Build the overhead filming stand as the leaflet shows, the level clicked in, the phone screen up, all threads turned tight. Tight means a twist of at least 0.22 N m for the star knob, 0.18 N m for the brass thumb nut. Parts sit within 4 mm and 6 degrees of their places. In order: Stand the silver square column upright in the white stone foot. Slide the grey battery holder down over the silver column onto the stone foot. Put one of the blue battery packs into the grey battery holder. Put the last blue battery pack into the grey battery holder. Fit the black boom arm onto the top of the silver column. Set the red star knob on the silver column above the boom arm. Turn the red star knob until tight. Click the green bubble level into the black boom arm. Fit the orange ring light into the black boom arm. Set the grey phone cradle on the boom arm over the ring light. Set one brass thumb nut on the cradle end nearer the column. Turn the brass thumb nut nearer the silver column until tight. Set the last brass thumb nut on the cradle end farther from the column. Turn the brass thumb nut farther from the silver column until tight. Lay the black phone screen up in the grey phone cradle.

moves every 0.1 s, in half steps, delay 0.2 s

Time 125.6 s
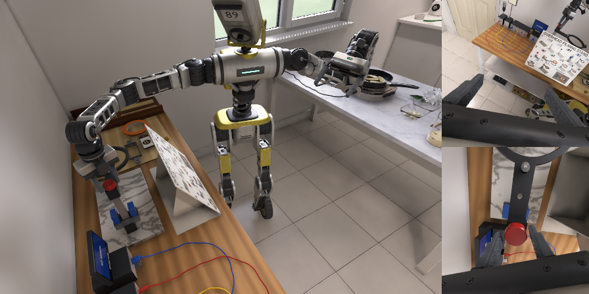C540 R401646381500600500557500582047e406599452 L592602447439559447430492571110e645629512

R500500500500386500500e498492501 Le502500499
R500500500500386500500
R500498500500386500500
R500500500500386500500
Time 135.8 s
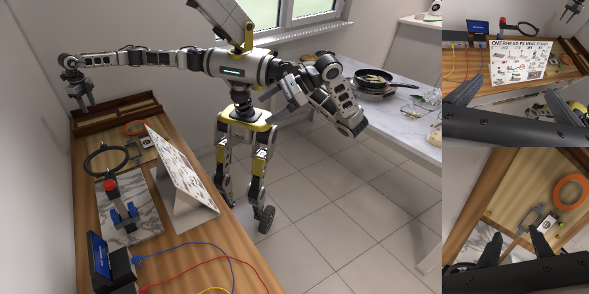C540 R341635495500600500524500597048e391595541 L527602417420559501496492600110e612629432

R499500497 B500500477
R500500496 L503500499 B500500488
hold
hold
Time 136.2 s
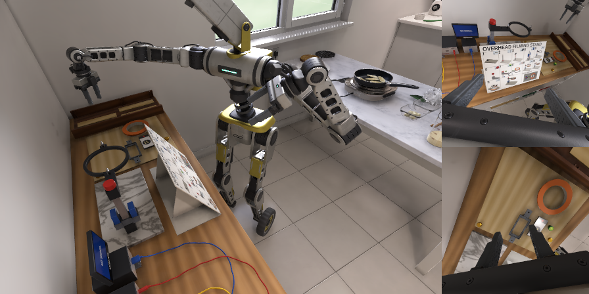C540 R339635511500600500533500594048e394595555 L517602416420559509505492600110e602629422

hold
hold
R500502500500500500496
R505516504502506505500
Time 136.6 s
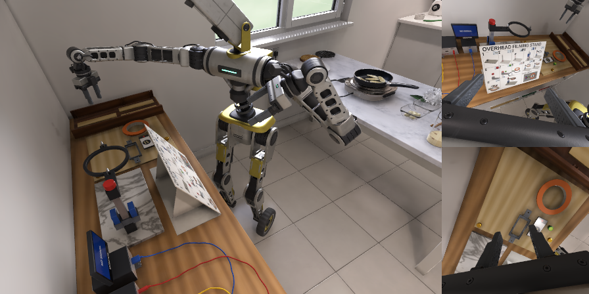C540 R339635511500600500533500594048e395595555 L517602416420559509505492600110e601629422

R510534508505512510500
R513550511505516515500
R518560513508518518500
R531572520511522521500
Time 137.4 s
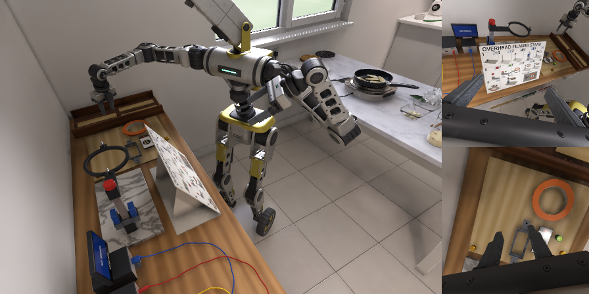C540 R348656517480597513552500585044e399600568 L517602416420559509505492600110e601629422

R581568529514504520500
R585562530513500518500
R589556530511496517500
R592552528511492517500
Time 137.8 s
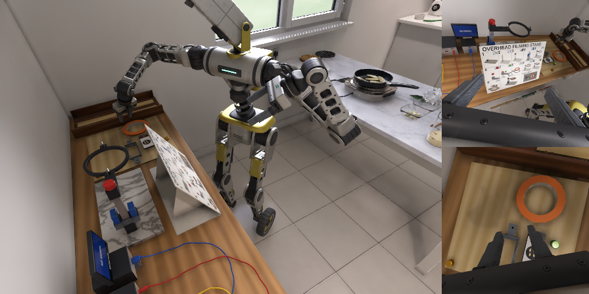C540 R364672523465591524557500582044e402602576 L517602416420559509505492600110e601629422

R592552528511490515500
R586558526510490514500
R575562522507492511500
R552556515505494508500
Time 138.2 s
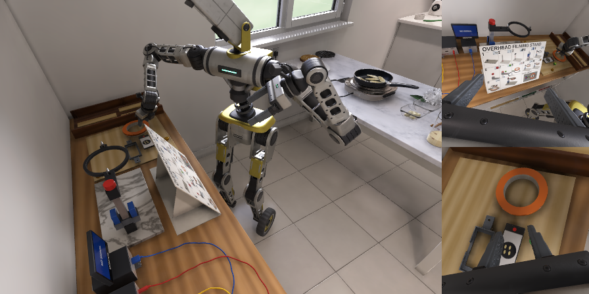C540 R381682528454584528553500585044e403603577 L517602416420559509505492600110e601629422

R527544508
R509526504
hold
hold
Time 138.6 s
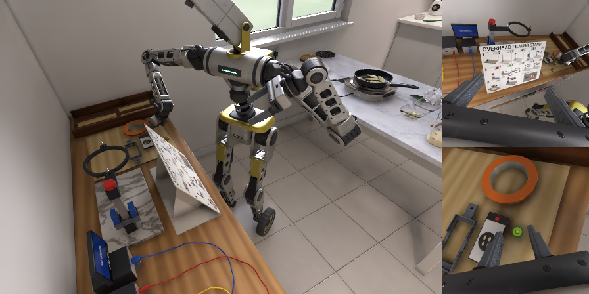C540 R393694532447580529549500587044e401609572 L517602416420559509505492600110e601629422

hold
hold
hold
R498500499
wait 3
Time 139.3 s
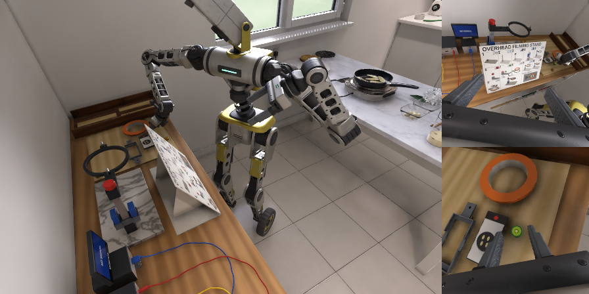C540 R393695532447580529549500587044e401610571 L517602416420559509505492600110e601629422

R495510502e497498492
R489524507
R485536507
R484544509
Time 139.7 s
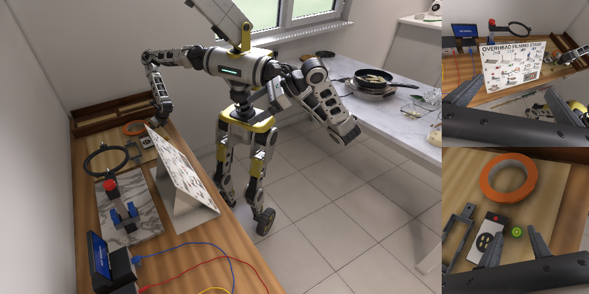C540 R392696532447580529549500587044e400609571 L517602416420559509505492600110e601629422

R489538507
R495526502
R500514500
hold
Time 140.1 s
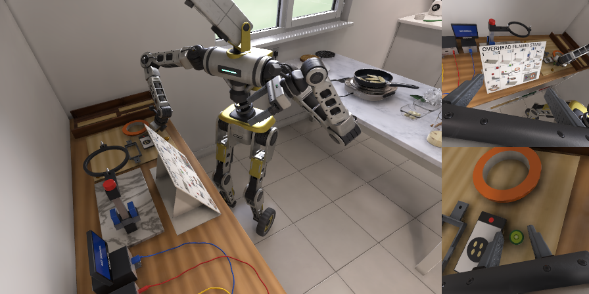C540 R389704534447580529549500587044e400612568 L517602416420559509505492600110e601629422

R500500500
R498498499500500500460
R498498499500500500460
R500500500500500500471
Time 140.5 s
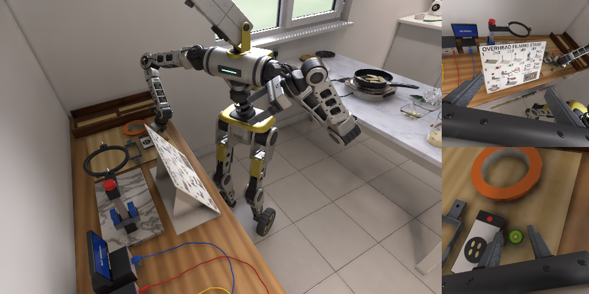C540 R390705534447580529549500587043e399613567 L517602416420559509505492600110e601629422

hold
R500496500
R500478500
R500456500
R498426493500498500500
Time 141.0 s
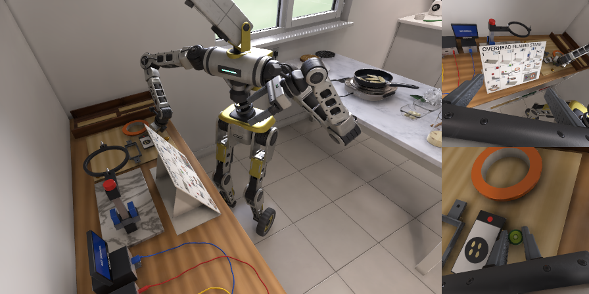C540 R389705533447580529549500587024e399612567 L517602416420559509505492600110e601629422

R497404484500496500500
R495396468500492500500
R494398453502486501500
R490404436502482501500
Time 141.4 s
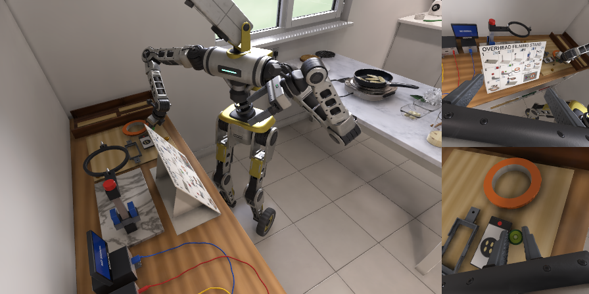C540 R389690532447580528547500588024e402607574 L517602416420559509505492600110e601629422

R488412425500478500500
R488420414500474500500
R488428408500472500500
R486436401500470500500e474492439
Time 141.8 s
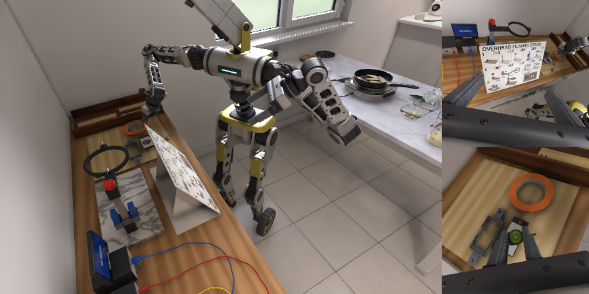C540 R387670519444580522536500593024e401604574 L517602416420559509505492600110e601629422

R487442399499468502500e477490436
R490446396499466502500e479490437
R495452395500464500500e482490440
R497458396500460500500e487486439
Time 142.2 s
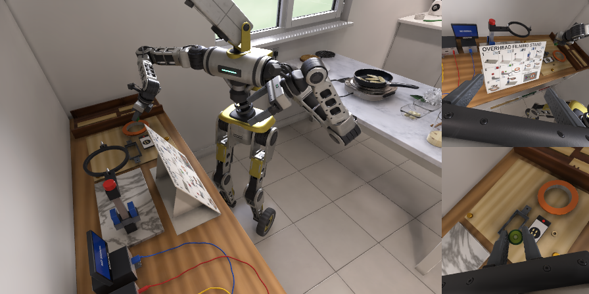C540 R385656499441580509515500599024e396602562 L517602416420559509505492600110e601629422

R497466401498460499500
R501472406498460499500
R504476410497460501500
R505482412499460502500
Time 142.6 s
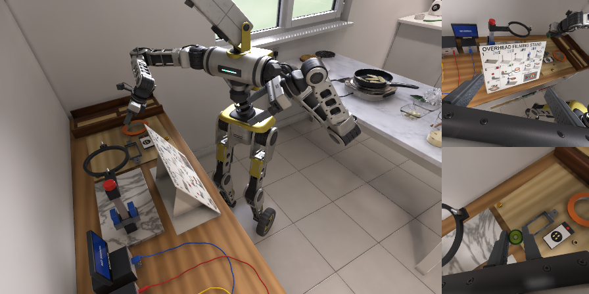C540 R384647477441580493487499599024e393600550 L517602416420559509505492600110e601629422

R507486415500460500500
R508490417500460500500
R509492420498460499500
R511492421498460499500
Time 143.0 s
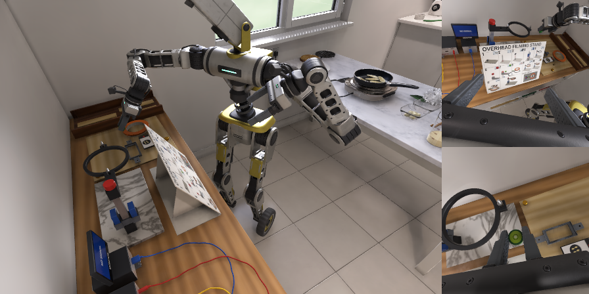C540 R385642458445580476459499591024e393599540 L517602416420559509505492600110e601629422

R510492423500460500500e503494463
R512494423500460500500e504494461
R511494425498462499500e505496463
R513498426498462499500
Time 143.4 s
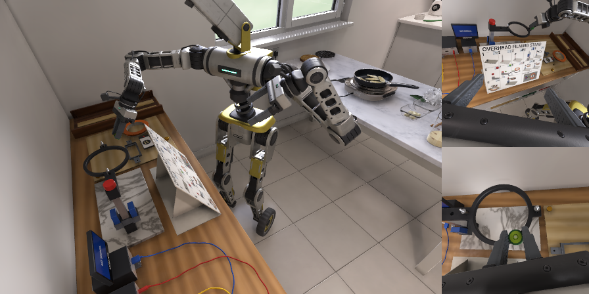C540 R387641441455580461434500575024e393599532 L517602416420559509505492600110e601629422

R513498426499460502500
R514500428499460502500
R514500430500460500500
R515502431500460500500
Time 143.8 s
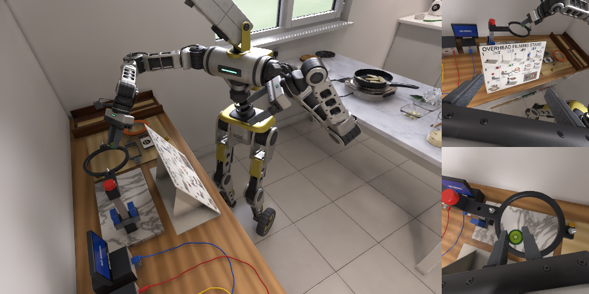C540 R389640427466580451417500556024e394598524 L517602416420559509505492600110e601629422

R515504431498460499500
R515508433498460499500
R513510438500464500500
R512510451499472502500
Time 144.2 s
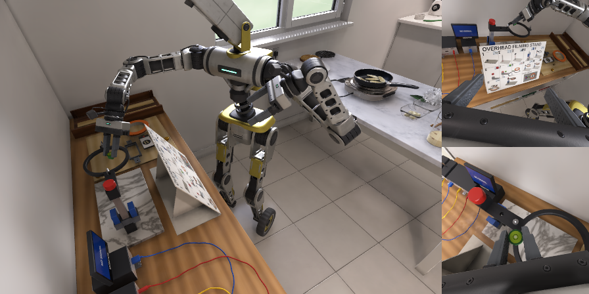C540 R392641410484580442403500526024e397600514 L517602416420559509505492600110e601629422

R508512467499480502500
R504508484
R501502496500496500500
hold
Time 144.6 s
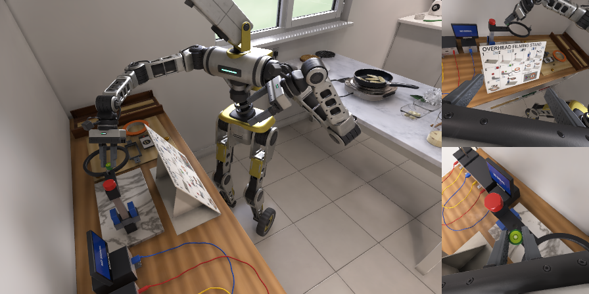C540 R395643399497580440400500505024e402603504 L517602416420559509505492600110e601629422

hold
hold
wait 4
R500506494
R499512485
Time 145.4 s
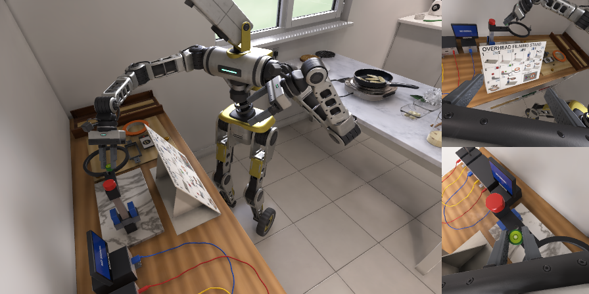C540 R395643399498580440400500503024e402603504 L517602416420559509505492600110e601629422

R501518475498500499500
R500520472
R500520478
R499520485
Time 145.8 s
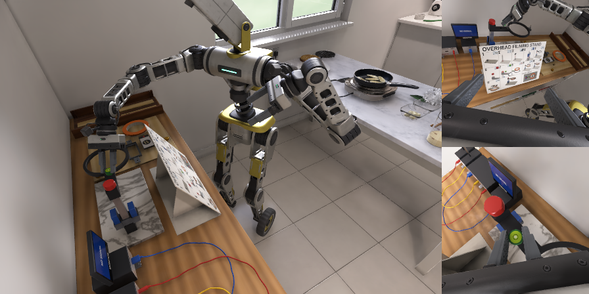C540 R395646395498580439400501503024e404604501 L517602416420559509505492600110e601629422

R500520494
R501520498
R500518500
R500516500
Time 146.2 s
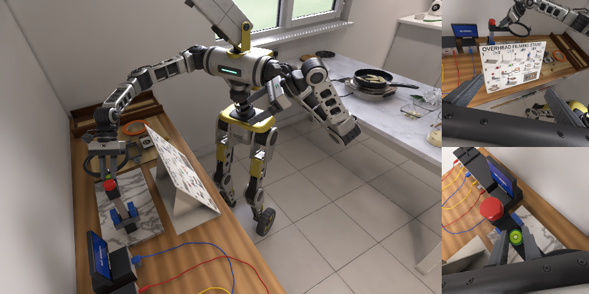C540 R395650392498579439400500503024e406606497 L517602416420559509505492600110e601629422

R500510500
hold
hold
R500512500
R501518498503500499500
